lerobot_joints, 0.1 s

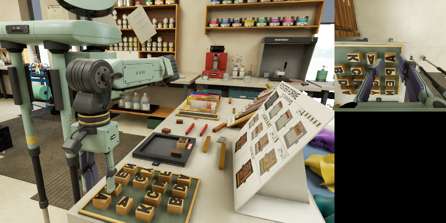R joints 14 110 90 87 70 91 -11, 515 -474 65, 0 0 -100, -100 -1 0, 41. Torso joints 619. Base. Camera 787 -818 365, -29 91 -29, 95 31 2
{"j1.pos": 13.6, "j2.pos": 109.6, "j3.pos": 90.0, "j4.pos": 86.6, "j5.pos": 70.5, "j6.pos": 91.1, "j7.pos": -10.7, "grip.pos": 34, "t1.pos": 618.6, "forward.pos": 0.0, "left.pos": 0.0, "turn_left.pos": 0.0}

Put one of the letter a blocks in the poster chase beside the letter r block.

{"j1.pos": 13.5, "j2.pos": 108.6, "j3.pos": 90.9, "j4.pos": 87.3, "j5.pos": 71.4, "j6.pos": 90.0, "j7.pos": -11.0, "grip.pos": 35, "t1.pos": 618.6, "forward.pos": 0.0, "left.pos": 0.0, "turn_left.pos": 0.0}
